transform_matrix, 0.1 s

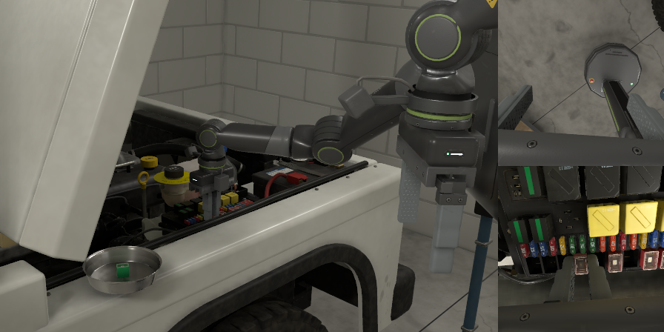R 557 -522 -7, 0 1 -100, -70 -71 0, 14. L 312 318 335, 0 0 -100, 0 -100 0, 110. Camera 521 910 607, -4 -95 -32, -100 3 3
right matrix: 0.709 -0.705 -0.001 0.557 -0.705 -0.709 0.006 -0.522 -0.005 -0.003 -1.000 -0.007; gripper: 0.014
left matrix: 1.000 -0.001 -0.003 0.312 -0.001 -1.000 0.001 0.318 -0.003 -0.001 -1.000 0.335; gripper: 0.110

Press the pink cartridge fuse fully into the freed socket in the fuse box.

right matrix: 0.709 -0.705 -0.008 0.556 -0.705 -0.709 0.012 -0.523 -0.014 -0.003 -1.000 -0.005; gripper: 0.029
left matrix: 1.000 -0.001 -0.002 0.312 -0.001 -1.000 -0.001 0.318 -0.002 0.001 -1.000 0.335
